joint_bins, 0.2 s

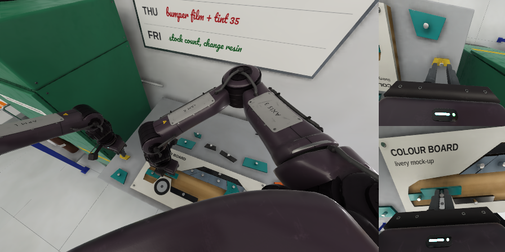R joints 90 7 -111 105 -70 -6 46, 341 23 51, 0 -1 -100, -61 -79 1, 11. L joints 96 39 -123 89 -61 5 105, 506 238 36, 0 0 -100, 57 82 0, 24. Torso joints 807. Base. Camera 128 -19 649, 58 -17 -79, -28 -96 0

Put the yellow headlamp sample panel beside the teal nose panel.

123 127 123 123 132 124 124 1 123 128 128 127 133 124 127 55 128 128 128 128
